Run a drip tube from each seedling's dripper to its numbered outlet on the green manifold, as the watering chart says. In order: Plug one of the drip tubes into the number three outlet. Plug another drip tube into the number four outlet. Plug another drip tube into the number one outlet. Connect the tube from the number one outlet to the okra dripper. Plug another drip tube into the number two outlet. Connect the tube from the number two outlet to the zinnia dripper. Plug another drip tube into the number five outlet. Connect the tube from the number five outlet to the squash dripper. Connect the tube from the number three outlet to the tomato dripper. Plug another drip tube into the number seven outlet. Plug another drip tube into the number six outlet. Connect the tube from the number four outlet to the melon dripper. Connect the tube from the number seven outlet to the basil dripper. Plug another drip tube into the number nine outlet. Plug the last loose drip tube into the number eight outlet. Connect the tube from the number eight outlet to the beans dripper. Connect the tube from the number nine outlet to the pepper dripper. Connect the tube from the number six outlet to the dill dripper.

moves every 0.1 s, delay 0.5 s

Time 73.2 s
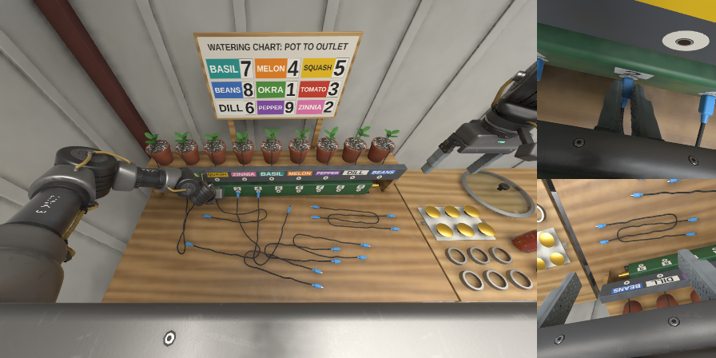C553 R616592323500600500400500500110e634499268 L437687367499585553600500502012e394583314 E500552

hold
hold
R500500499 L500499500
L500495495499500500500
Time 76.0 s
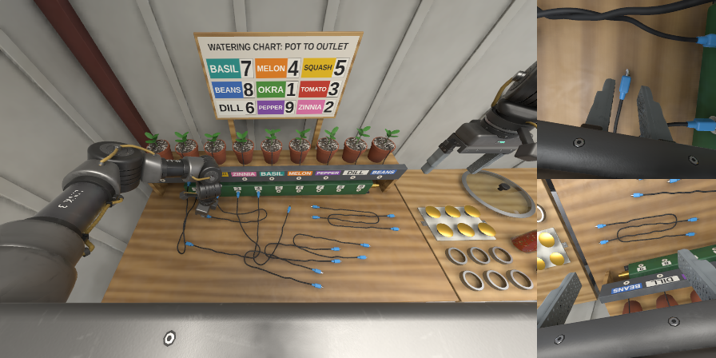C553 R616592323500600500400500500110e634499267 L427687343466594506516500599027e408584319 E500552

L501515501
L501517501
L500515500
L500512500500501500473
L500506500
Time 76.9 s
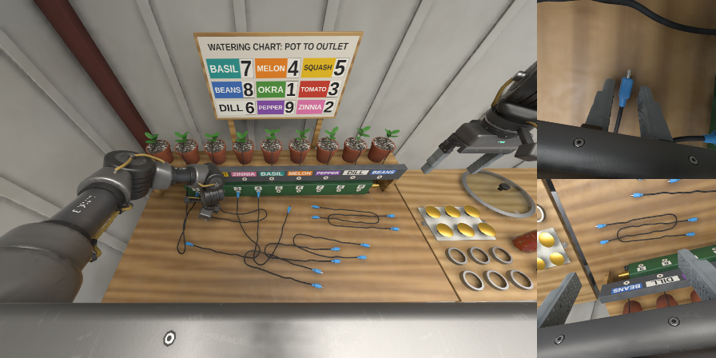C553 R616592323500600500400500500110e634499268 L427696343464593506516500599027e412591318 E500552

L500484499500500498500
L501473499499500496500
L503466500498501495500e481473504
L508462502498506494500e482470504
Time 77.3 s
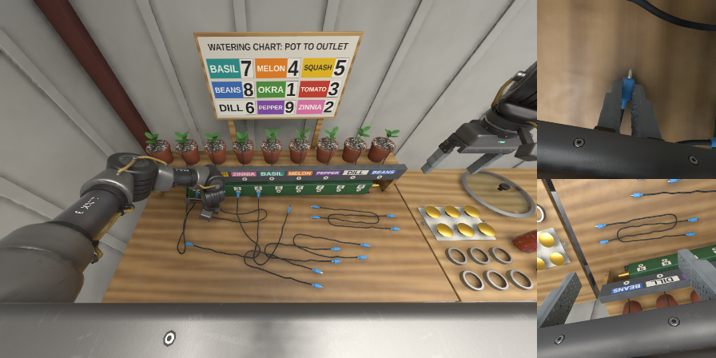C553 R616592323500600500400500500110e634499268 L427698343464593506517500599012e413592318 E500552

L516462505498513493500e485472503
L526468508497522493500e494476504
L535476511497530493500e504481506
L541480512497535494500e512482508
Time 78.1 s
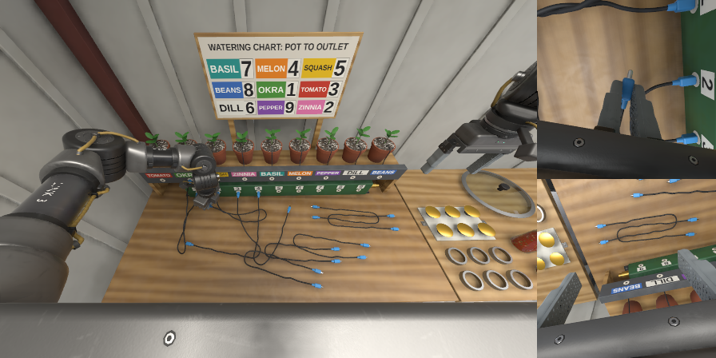C553 R616592323500600500400500500110e634499268 L436675346480598509541500591012e403576320 E500552

L539481512504536501500
L532485511505529501500
L524490510506522501500e514489503
L514499511507513501500e510495502
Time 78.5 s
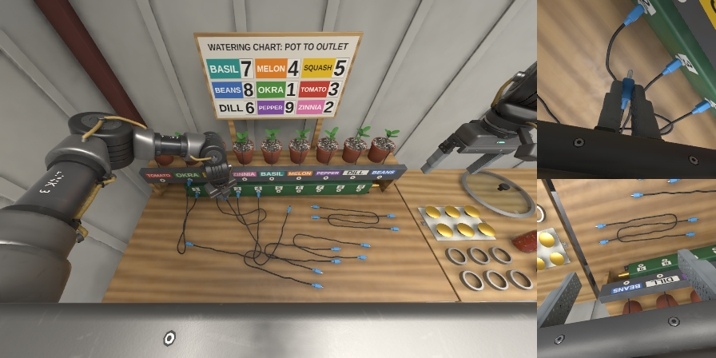C553 R616592323500600500400500500110e634499268 L455666352491599513583500556012e410568324 E500552

L506506514508506500500
L501513515507502500500
L499514516507500500500
L499513513505500500500
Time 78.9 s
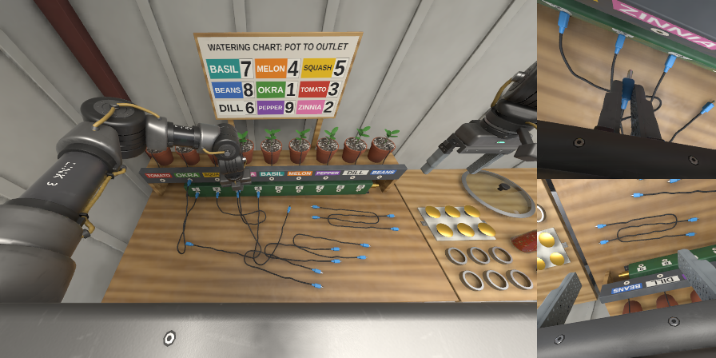C553 R616592323500600500400500500110e634499268 L470659357498598522599500511012e420562327 E500552

L500509509503500499500
L500505504
L500501501501499500500
hold
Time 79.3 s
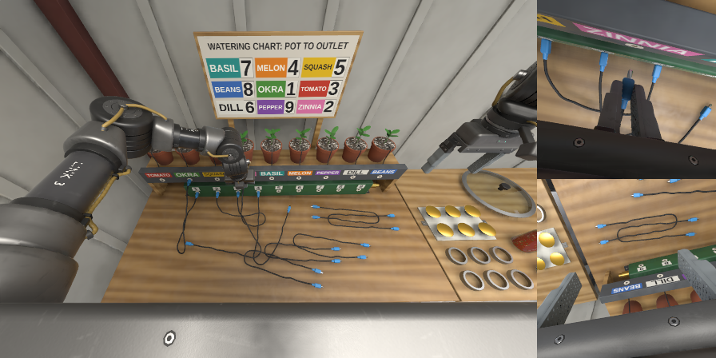C553 R616592323500600500400500500110e634499267 L473662363499595532600500502012e423562327 E500552

hold
L500499501
L500499504
L499499508
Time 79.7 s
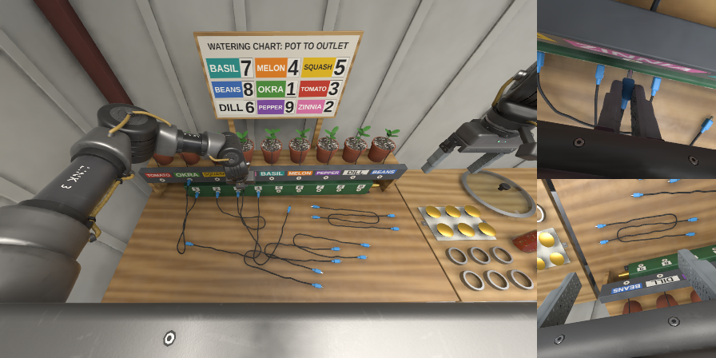C553 R616592323500600500400500500110e634499267 L473665366500593536600500502012e424566327 E500552

L499500510
L499500512
L500499513
L499499516501500500500
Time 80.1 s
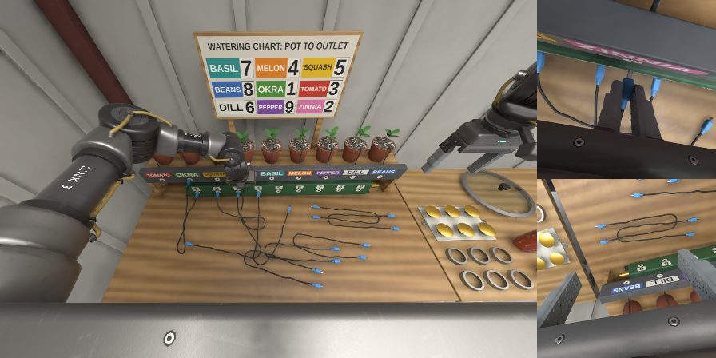C553 R616592323500600500400500500110e634499267 L473665366499593536600500503012e424566327 E500552

L499499520
R500501504 L499500521
L499500521
hold
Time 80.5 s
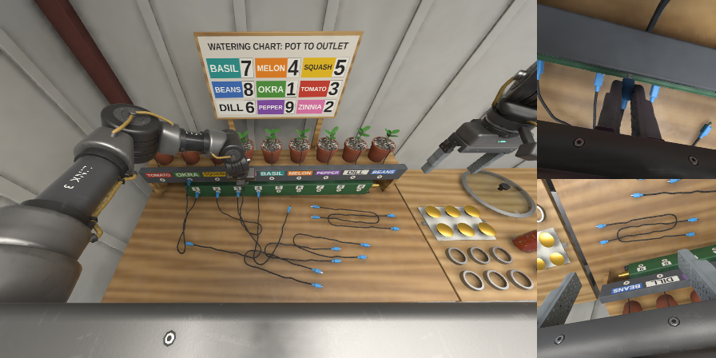C553 R616592324500600500400500500110e634499268 L473665370499594535600500502012e425566328 E500552

hold
hold
L500500514
L500500508
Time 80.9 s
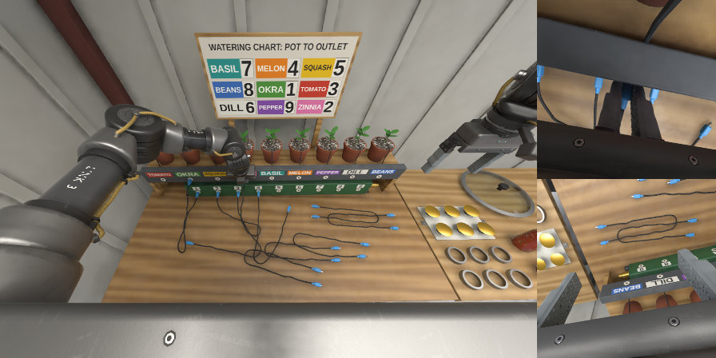C553 R616591324500600501400500500110e634499269 L473665373499594533600500502012e427567329 E500552

L500499503
L500499498
L500499497
R499499499 L499499497
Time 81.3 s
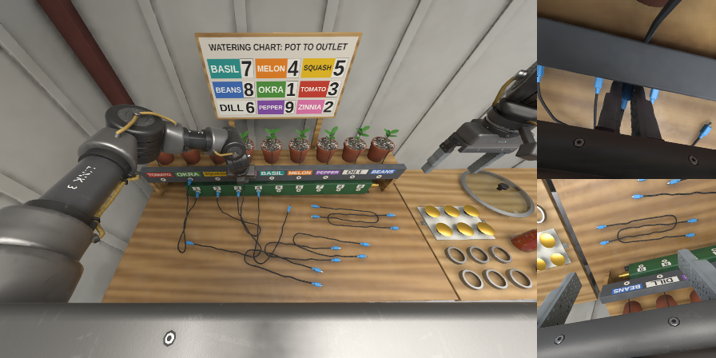C553 R616591324500600501400500500110e634499269 L473665373499594533600500502012e427567329 E500552

hold
hold
R500500499 L500499499500500500500
hold
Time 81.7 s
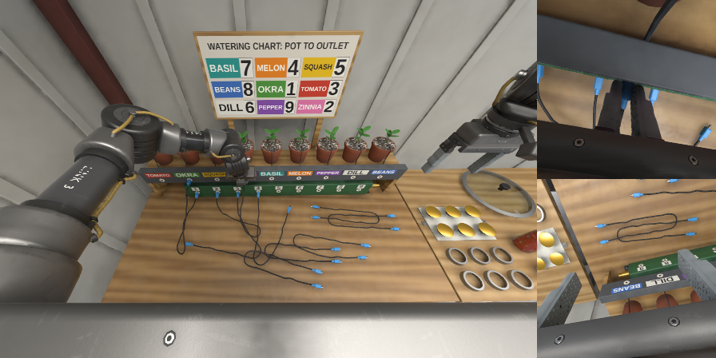C553 R616592323500600500400500500110e634498267 L472665370499593536600500502012e425566326 E500552

hold
hold
L500500499
hold
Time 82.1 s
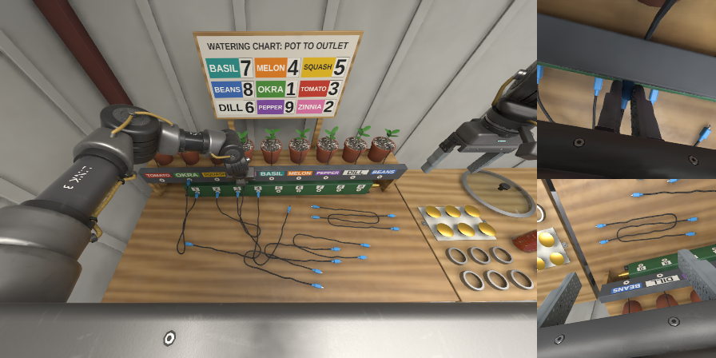C553 R616592323500600500400500500110e634498267 L472665370499593536600500502012e425566327 E500552

hold
hold
L500500499500500500515
hold
hold
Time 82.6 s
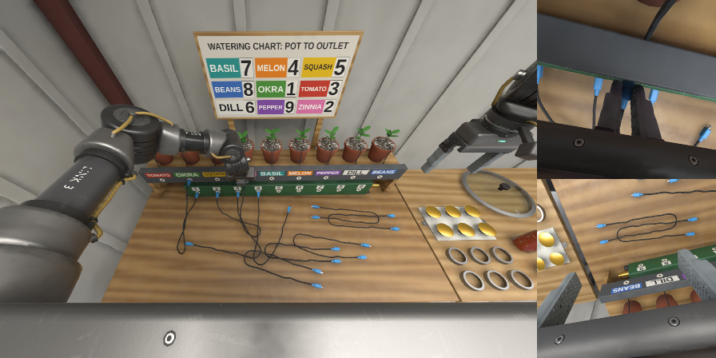C553 R616592324500600500400500500110e634498267 L472665371499593536600500502012e425566327 E500552

hold
hold
L500497496
L500493488499500500500
L500488478
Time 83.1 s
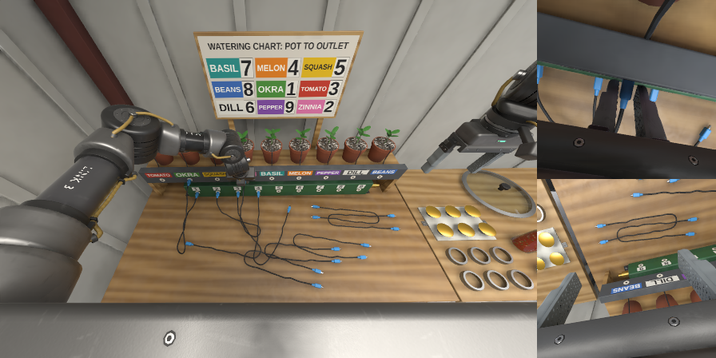C553 R616592324500600500400500500110e634498268 L473665371499593537600500502026e425566327 E500552

L500483469
L500480464
L500479463
L501482469
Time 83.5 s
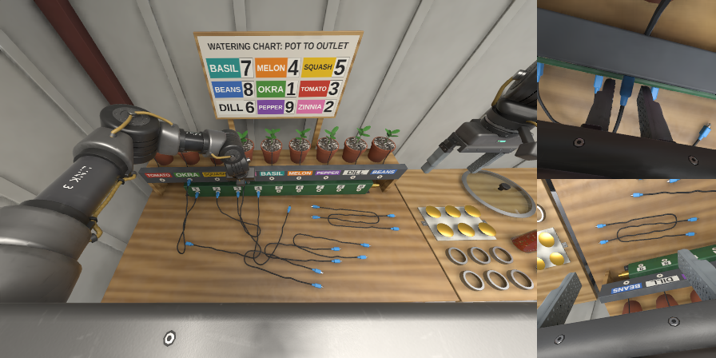C553 R616592324500600500400500500110e634498267 L473665369499593536600500502027e425566327 E500552

L501488478
L500494487
hold
hold
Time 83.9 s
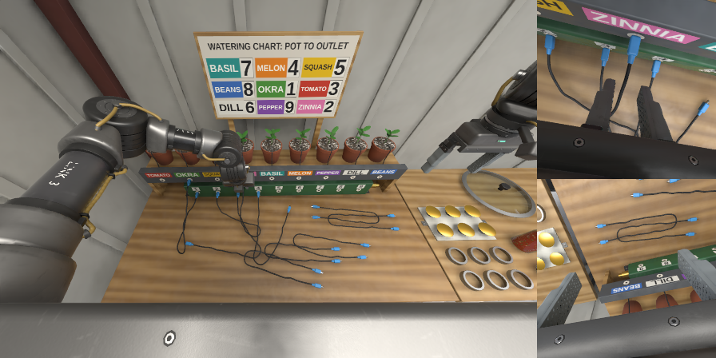C553 R616592324500600500400500500110e634498268 L473657356500593536600500502027e421562327 E500552

L500500500
L501500499
L504502498500503501500
L509506495499507501500
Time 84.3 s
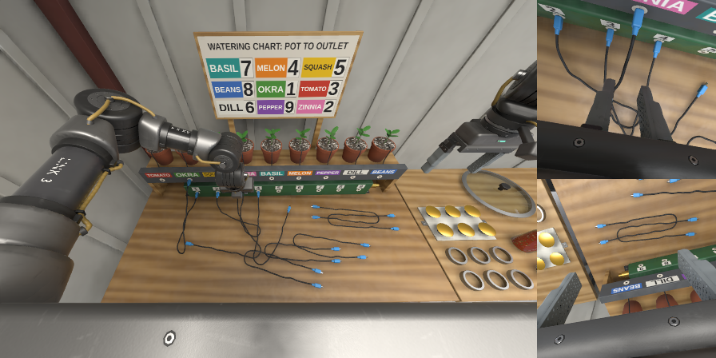C553 R616592324500600500400500500110e634498268 L473653348499593536600500502027e420558327 E500552

L514510491497511501500
L520514487496515501500e508515500
L526517483496519502500e511521500
L531520479496523502500e514525499
L535522475496526501500e516529497
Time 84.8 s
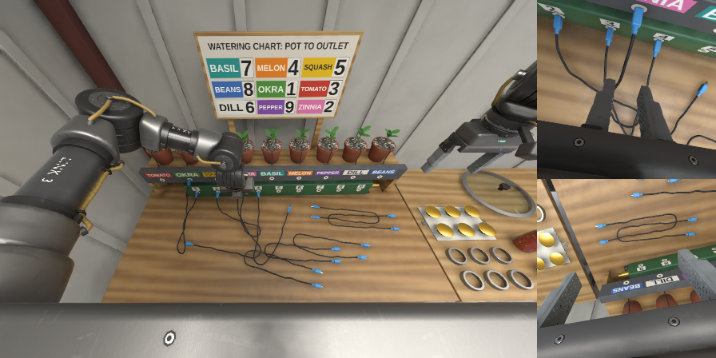C553 R616592324500600500400500500110e634498268 L473653348499593536600500502027e421558327 E500552

L539523471496529500500e516530496
L542522468496531499500e517532494
L545521465497533498500e518534492
L546520462497533497500e518535490
